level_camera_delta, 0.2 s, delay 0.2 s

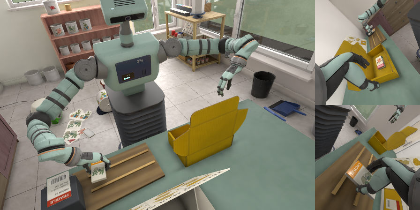R -283 608 422, 0 100 0, 95 0 32, 47, tips 13 9 105, 17 68 105, 3 68 105. L 254 473 695, -6 100 -6, 71 9 69, 53, tips 13 -7 104, 18 -72 105, 4 -72 105. Base. Camera 1467, -5 60 80, 100 9 0

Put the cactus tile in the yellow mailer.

R561477519500533500485t503533492i500478495m500487497 L500500500500500500501t500500500i500500500m500500500 B500500500
